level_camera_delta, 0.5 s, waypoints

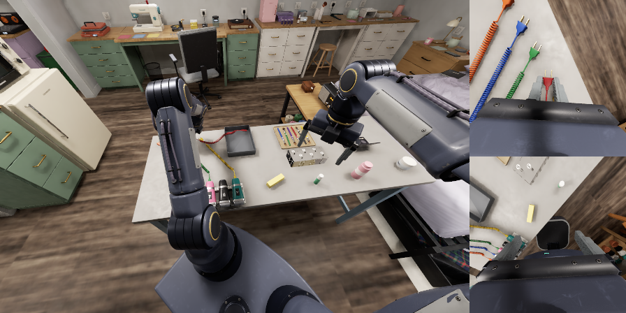R 262 382 318, 0 100 0, 80 0 -60, 110. L -238 640 637, -32 94 14, 39 0 92, 21. Camera 1477, 0 79 61, 100 0 0

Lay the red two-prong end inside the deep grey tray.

R500500500500500500500 L609347504505550492497
